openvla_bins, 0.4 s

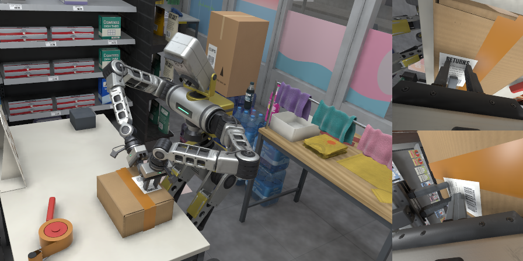R -200 189 1406, 38 88 -28, -44 44 79, 0. L -175 210 1372, -29 70 65, -82 18 -55, 33. Base. Camera 956, 12 -88 -46

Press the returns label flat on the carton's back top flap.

123 124 134 128 128 128 0 128 129 128 129 128 128 76 128 128 128
